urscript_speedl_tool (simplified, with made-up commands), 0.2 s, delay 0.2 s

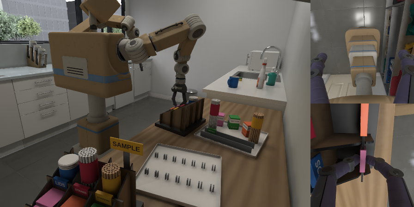R 156 391 1109, -1 100 2, -77 -2 64, 5, tips 0 -10 145, 0 11 146. L -152 197 1348, 0 100 0, 85 0 -53, 126, tips 0 75 146, 0 -74 147. Base. Camera 1309, 1 32 95, 100 -3 0

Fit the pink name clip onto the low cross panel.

right: speedl(in_tool([-0.001, 0.000, 0.000, 0.00, 0.00, 0.00]), a=5)
right: rq_move(227)
right: set_thumb([0.000, 0.000, 0.000])
right: set_index([0.000, 0.000, 0.000])
left: speedl(in_tool([0.000, 0.000, 0.000, 0.00, 0.00, 0.00]), a=5)
left: rq_move(0)
left: set_thumb([0.000, 0.000, 0.000])
left: set_index([0.000, 0.000, 0.000])
set_base([0.000, 0.000, 0.00])
